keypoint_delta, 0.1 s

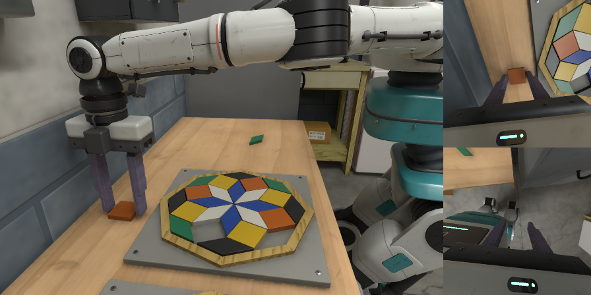R 436 29 950, 0 100 0, 40 0 92, 60. L -185 292 428, 0 100 0, 98 0 -21, 54. Base. Camera 310, -1 39 92, 100 2 0

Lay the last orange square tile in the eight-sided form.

L500500500489500502511500497 B500500500
